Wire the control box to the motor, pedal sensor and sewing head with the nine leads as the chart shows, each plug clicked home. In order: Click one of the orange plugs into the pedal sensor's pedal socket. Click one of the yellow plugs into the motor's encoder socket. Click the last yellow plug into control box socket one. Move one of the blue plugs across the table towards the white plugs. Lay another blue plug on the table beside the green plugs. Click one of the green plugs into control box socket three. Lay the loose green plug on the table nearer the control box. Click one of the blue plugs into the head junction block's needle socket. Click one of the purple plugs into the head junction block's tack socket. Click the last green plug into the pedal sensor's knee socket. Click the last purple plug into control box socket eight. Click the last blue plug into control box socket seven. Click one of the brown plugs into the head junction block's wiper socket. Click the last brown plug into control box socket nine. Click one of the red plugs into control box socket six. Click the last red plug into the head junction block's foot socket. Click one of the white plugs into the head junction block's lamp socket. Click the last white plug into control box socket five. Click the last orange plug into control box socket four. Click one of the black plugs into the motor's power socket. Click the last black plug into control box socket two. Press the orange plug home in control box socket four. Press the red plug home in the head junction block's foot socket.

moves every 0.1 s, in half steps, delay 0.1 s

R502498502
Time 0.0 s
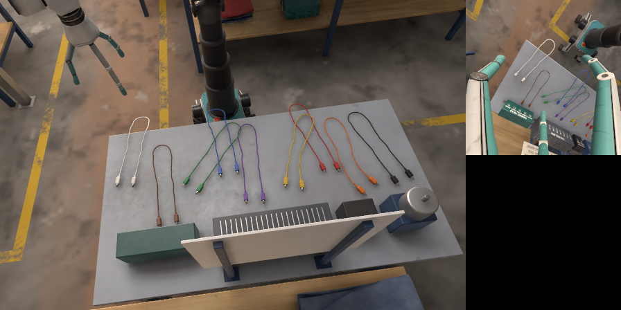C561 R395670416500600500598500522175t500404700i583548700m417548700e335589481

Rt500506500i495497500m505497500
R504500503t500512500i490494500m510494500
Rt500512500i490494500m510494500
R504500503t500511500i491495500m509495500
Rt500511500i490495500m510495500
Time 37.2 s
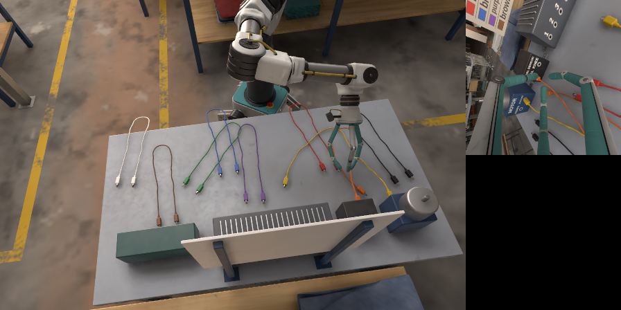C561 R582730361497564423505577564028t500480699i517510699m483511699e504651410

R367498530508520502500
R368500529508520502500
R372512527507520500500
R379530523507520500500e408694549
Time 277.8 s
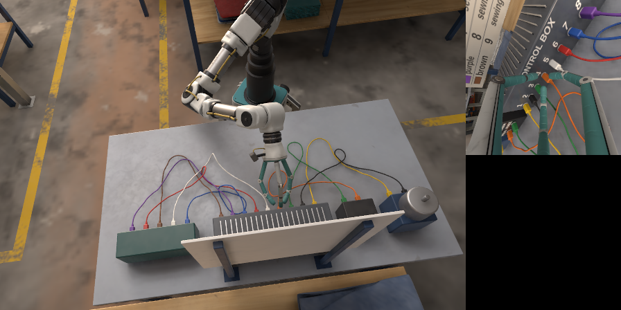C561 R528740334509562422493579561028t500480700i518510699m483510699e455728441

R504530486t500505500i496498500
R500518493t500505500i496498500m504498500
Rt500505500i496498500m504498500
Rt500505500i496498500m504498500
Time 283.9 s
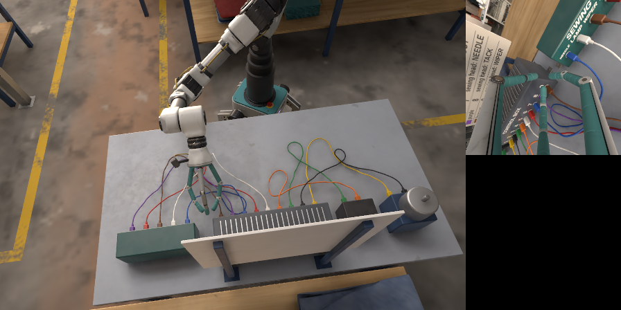C561 R467730326510562422492579561028t500479699i517510700m482510700e444731458

R367494490
R367494490
R367496490
R369500491
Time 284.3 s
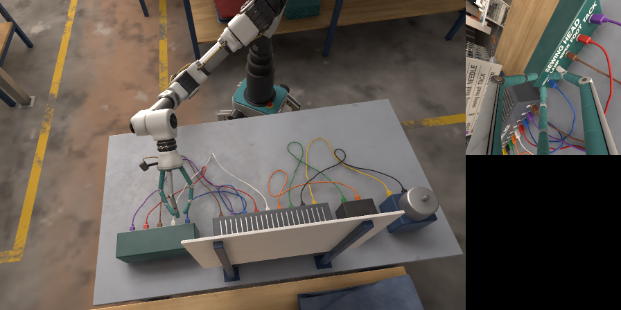C561 R443730324510562422493579561028t500479699i517510700m482510700e442728459

R376514490
R387530493
R418546495e509496481
R452550498
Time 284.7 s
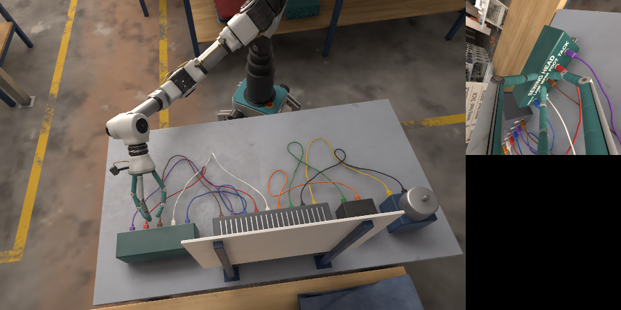C561 R421732321510562422492579561028t500479699i517510700m482510700e440723457

R482536501
R495518503
hold
hold
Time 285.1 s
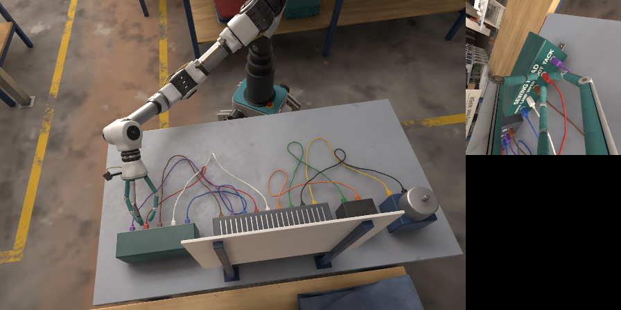C561 R415739321510562422493579561028t500479699i517510700m482510700e441725456

hold
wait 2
R504496502
hold
hold
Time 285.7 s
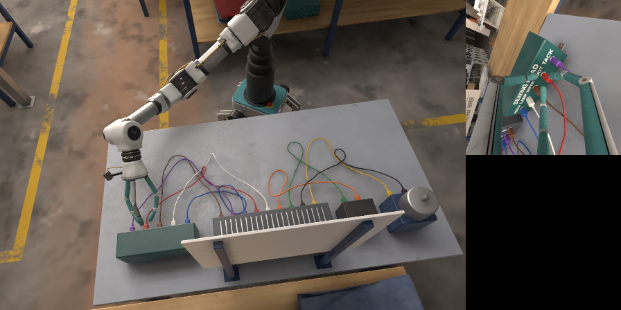C561 R415740321509562422493579561028t500479699i517510700m482510700e441725456

hold
R501510495
R502524487t500502500i497498500m503499500
R503532485t500505500i495497500m505497500
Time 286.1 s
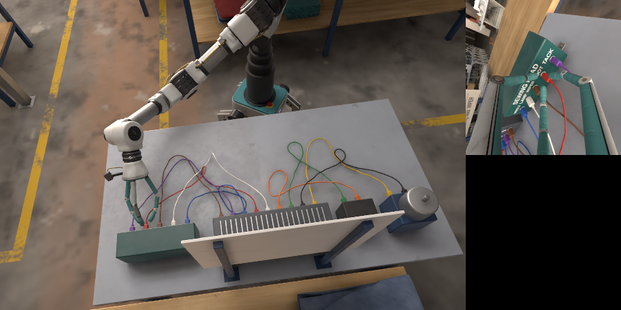C561 R415741320509562422493579561028t500479699i517510700m482510700e442725456

R503528485i495497500
R502518492t500505500i495497500m505497500
Rt500505500i495497500m505497500
Ri499500499m501500499
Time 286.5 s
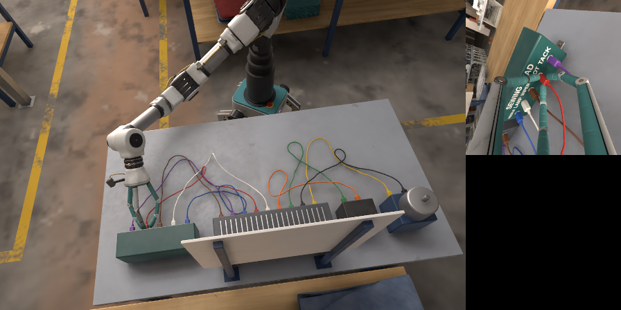C561 R416745318509562422492579561016t500486699i513506700m487507700e443726454

Rt500505500m500501499
Rt500501500i499501499
Rt500506497i488494496m512494496
Rt500512495i478488492m521489493
Ri479489492
Rt500511496i480491492m519491493
Rt500514495i476490490m523490490
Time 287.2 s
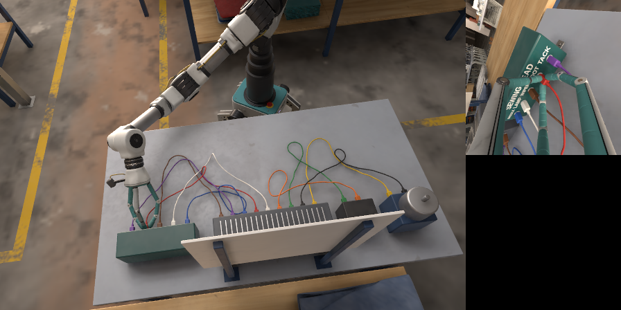C561 R416746318509562422493579561010t500491698i511504699m489504699e443726454

R502496496t500518493i471487487m528487487
R502494492t500519493i469486486m530486486
R501494490t500520492i467484484m532485484
R500494488t500521491i464482481m535482481
R502494487t500521490i462480479m538480479
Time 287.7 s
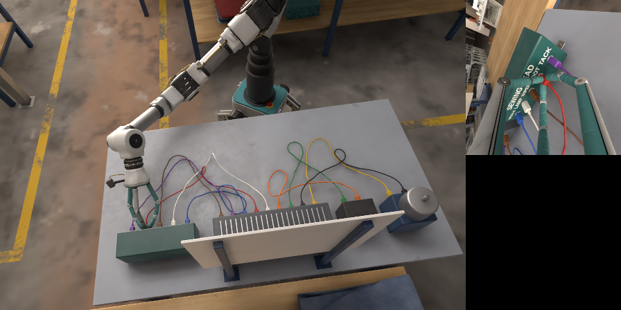C561 R415745317509562422493579561008t500494697i511505699m489506699e443725454

R505494488t500520491
R508496490t500519492i461480479
R509498492t500518493m536481481
R507500491
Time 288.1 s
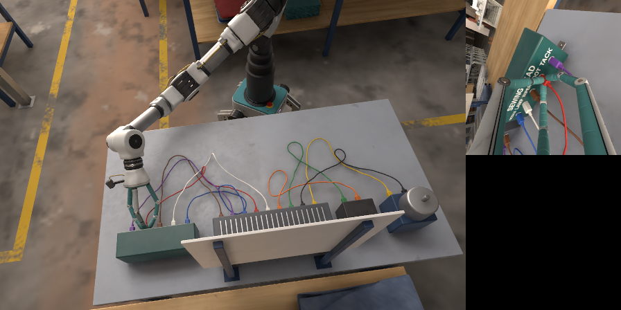C561 R416745317509562422493579562006t500496696i511506699m489506699e443724453

R504500491t500517493i461481479m538481480
R502500492499498498500
hold
hold
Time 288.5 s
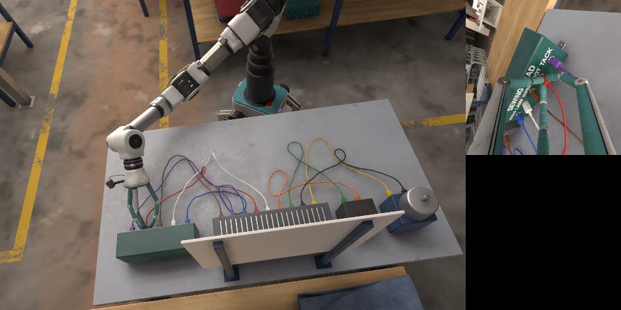C561 R416745317510562422493579561006t500496696i511506699m489506699e444724453

hold
R503500501t500515494i463483481m536483481
R502500508t500511497i472488488m527488488
R501498509t500504499i490496497m510496497
R502498508t500500499i500501500m500501500
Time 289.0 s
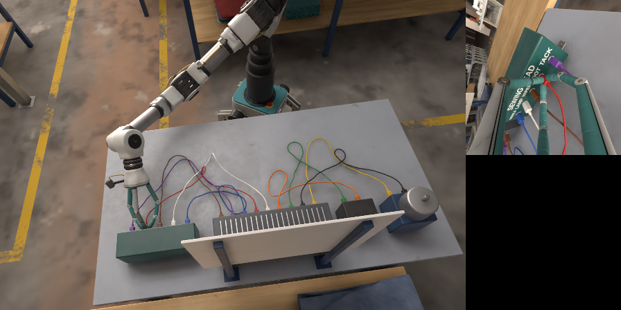C561 R416745317510561422493579561007t500495696i511505699m489506699e443725453

Rt500500499i501501500m499501500
Rt500500499i501502500m499502500
Rt500499500i501502500m498502500
Rt500495500i504504499m495504499
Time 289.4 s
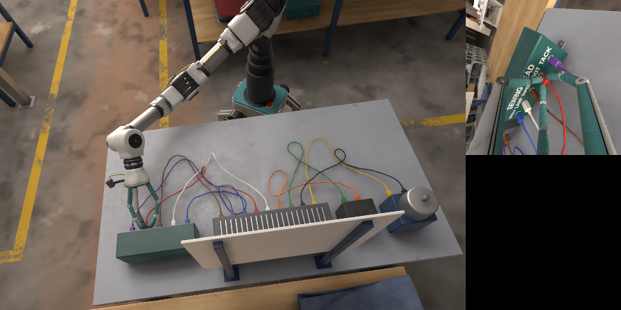C561 R416745317510561422493579561012t500492696i514506700m487506700e443725454

Rt500490502i505504499m495503500
Rt500488503i503503500
Rt500493502i501501500
Rt500498501
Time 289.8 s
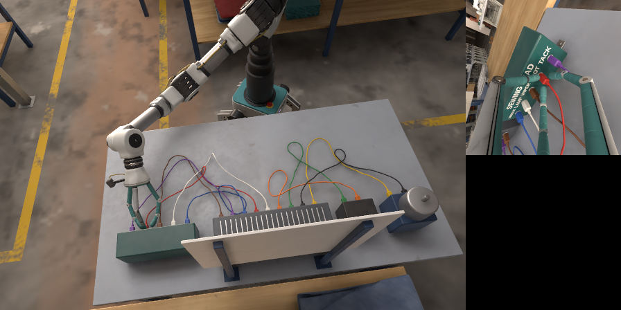C561 R416745318510562422493579561026t500482698i518510699m482510700e443725454

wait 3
R500494504
R499490505
R499484510
R498472517
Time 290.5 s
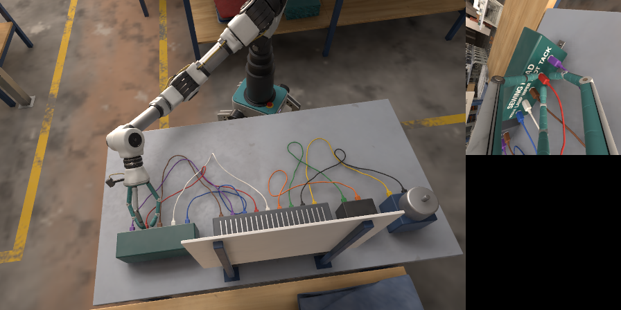C561 R415745318510561422493579561028t500480699i518510699m482510700e443725454

R498460529e494496506
R497444546e487496517
R494434561e482498529
R491432580
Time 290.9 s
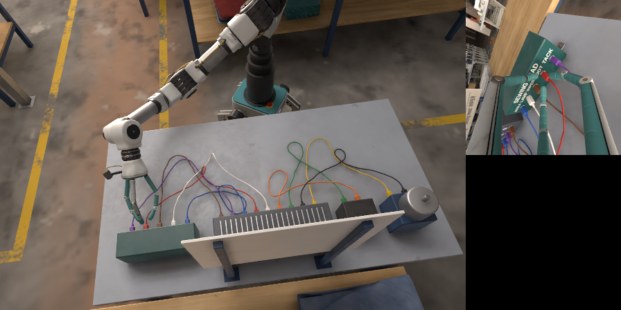C561 R415738323510561422493579561028t500480699i518510699m482510700e441725457

R488436590
R489448599500500500500
R490458601
R490472594e489516555
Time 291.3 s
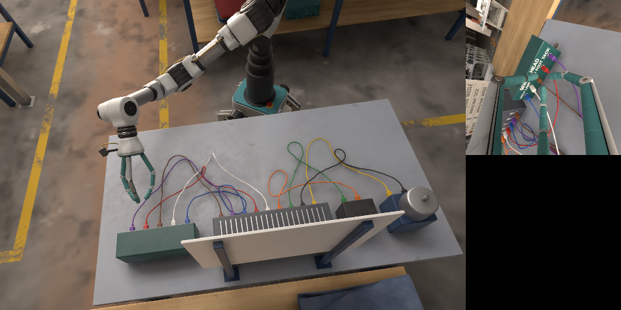C561 R413728338510561422493579561028t500480699i518510699m482510700e436726467

R491480580
R494490550
R498494524
hold
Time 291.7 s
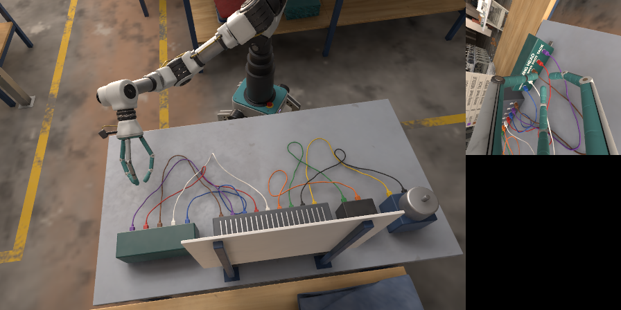C561 R411725351510561422493579561028t500480699i518510699m482510700e435728477

hold
hold
hold
R503498501
